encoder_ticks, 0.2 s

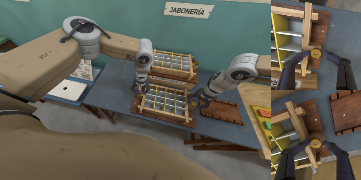R joints 101 30 -127 96 -57 6 -96, 402 -274 84, 0 0 -100, -33 -94 0, 38, tips 0 -27 146, 0 27 147. L joints 91 -3 -111 74 -70 6 88, 400 69 85, 0 1 -100, -18 98 1, 38, tips 0 27 146, 0 -27 147. Torso joints 588. Base. Head 15 57. Camera 86 17 604, 52 14 -84, 26 -97 0
3201,2386,600,3144,1396,2117,960,38,0,-27,146,0,27,147,3085,2019,789,2886,1247,2119,3045,38,0,27,146,0,-27,147,588,0,0,2048,2218,2697

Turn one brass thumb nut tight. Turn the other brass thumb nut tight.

3209,2382,589,3144,1403,2124,656,38,0,-27,146,0,28,147,3083,2027,796,2891,1245,2113,3344,38,0,27,146,0,-28,147,587,0,0,2048,2218,2697
